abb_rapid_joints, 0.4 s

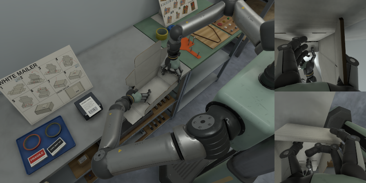R joints 99 25 -114 100 -69 13 -35, 473 -105 66, -15 4 -99, -93 -34 13, 18, tips 0 -57 145, 23 35 147, 0 -22 97, -23 60 146. L joints 53 59 -85 103 -18 14 -46, 527 101 41, 27 -83 -49, 96 24 12, 69, tips 0 44 145, 23 -43 147, 0 -43 147, -23 -43 146. Torso joints 743. Base. Camera 59 515 961, 43 -35 -83, -65 -76 -2
T_ROB_R: MoveAbsJ [98.6,24.8,-114.1,100.3,-68.7,13.0,-35.3], vmax, fine, tool0;
T_ROB_R: g_MoveTo 17.9;
T_ROB_R: Set_thumb [0.0,-57.2,145.5];
T_ROB_R: Set_index [23.0,34.5,146.7];
T_ROB_R: Set_middle [0.0,-21.6,97.2];
T_ROB_R: Set_ring [-23.0,59.6,146.1];
T_ROB_L: MoveAbsJ [53.3,58.8,-85.1,102.9,-18.3,14.1,-46.2], vmax, fine, tool0;
T_ROB_L: g_MoveTo 69.4;
T_ROB_L: Set_thumb [0.0,43.9,145.1];
T_ROB_L: Set_index [23.0,-43.4,146.8];
T_ROB_L: Set_middle [0.0,-43.2,146.7];
T_ROB_L: Set_ring [-23.0,-42.7,146.5];
Set_torso [742.5];
Set_base [0.0,0.0,0.0];

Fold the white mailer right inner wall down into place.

T_ROB_R: MoveAbsJ [96.9,21.5,-116.1,95.9,-71.1,13.8,-35.1], vmax, fine, tool0;
T_ROB_R: g_MoveTo 21.3;
T_ROB_R: Set_thumb [0.0,-64.0,145.5];
T_ROB_R: Set_index [23.0,34.1,146.6];
T_ROB_R: Set_middle [0.0,-20.7,98.2];
T_ROB_R: Set_ring [-23.0,58.3,145.9];
T_ROB_L: MoveAbsJ [51.6,58.0,-86.2,101.5,-16.2,12.5,-49.5], vmax, fine, tool0;
T_ROB_L: g_MoveTo 68.2;
T_ROB_L: Set_thumb [0.0,42.2,144.7];
T_ROB_L: Set_index [23.0,-42.6,149.3];
T_ROB_L: Set_middle [0.0,-43.3,146.4];
T_ROB_L: Set_ring [-23.0,-42.6,146.5];
Set_torso [740.9];
Set_base [-0.2,-0.2,0.0];
